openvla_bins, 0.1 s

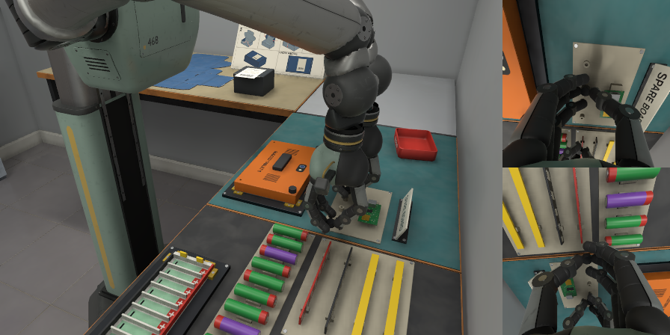R 141 89 663, 0 86 51, -91 -21 35, 11, tips 0 -14 144, 23 5 145, 0 15 147, -23 5 145. L 203 39 784, -1 86 52, 91 22 -35, 11, tips 0 13 144, 23 -5 145, 0 -15 147, -23 -4 144. Base. Camera 467, -1 -86 -50

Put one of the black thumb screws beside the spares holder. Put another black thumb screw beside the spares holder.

128 128 128 128 128 128 0 128 128 128 128 128 128 128 128 128 128 128 128 127 129 128 128 128 128 0 128 128 128 128 128 128 128 128 128 128 128 128 128 128 128
